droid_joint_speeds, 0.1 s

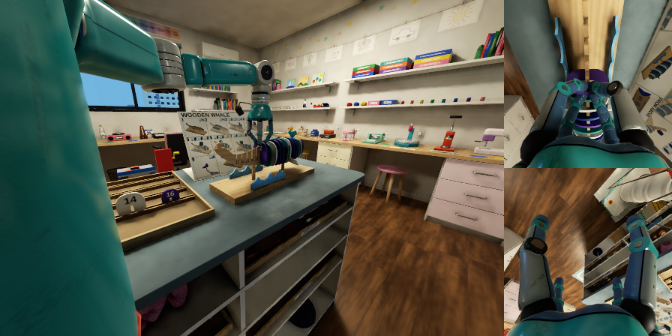R joints 123 68 -89 111 -54 90 156, 371 -196 1179, 0 0 -100, 0 100 0, 126, tips 0 -73 123, 72 0 123, 0 72 123, -72 0 123. L joints 68 72 -56 64 -92 94 143, 528 524 999, 1 0 -100, -73 68 -1, 6, tips 0 10 123, 9 0 123, 0 -10 122, -10 0 123. Torso joints 451. Base. Head 52 17. Camera 134 73 1089, 59 75 -30, 78 -62 0

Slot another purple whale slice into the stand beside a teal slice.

[0.00, 0.00, 0.00, 0.00, 0.00, 0.00, 0.00, 0.00, 0.000, 0.000, 0.000, 0.000, 0.000, 0.000, 0.000, 0.000, 0.000, 0.000, 0.000, 0.000, 0.00, 0.00, 0.00, 0.00, 0.00, 0.00, 0.00, 0.94, 0.000, 0.033, 0.012, 0.047, 0.000, 0.017, 0.005, -0.045, 0.015, -0.047, 0.000, 0.016, 0.000, 0.000, 0.000, 0.00, 0.00, 0.00]
